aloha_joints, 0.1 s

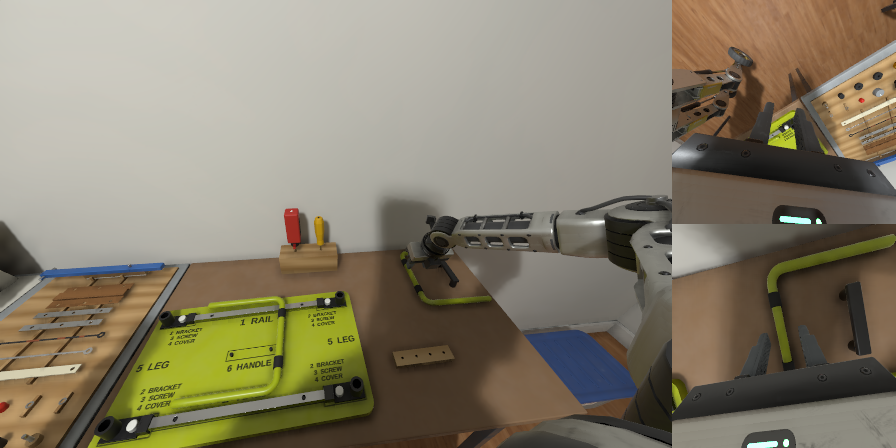R joints 76 74 -106 87 65 -42 48, 479 -494 65, 39 -17 -90, -34 -94 2, 40. L joints 69 101 -61 128 -81 94 -40, 279 399 264, 1 -1 -100, 92 38 0, 29. Torso joints 471. Base. Head -25 34. Camera 120 -38 563, 75 -36 -55, -43 -90 0
[1.202, 1.770, -1.061, 2.229, -1.416, 1.632, -0.693, 0.26, 1.333, 1.283, -1.848, 1.510, 1.138, -0.741, 0.835, 0.36, 0.471, 0.000, 0.000, 0.000, -0.445, 0.586]

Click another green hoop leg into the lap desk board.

[1.202, 1.771, -1.061, 2.230, -1.416, 1.632, -0.693, 0.26, 1.264, 1.222, -1.853, 1.428, 1.154, -0.658, 0.842, 0.36, 0.471, 0.000, 0.000, 0.000, -0.445, 0.586]
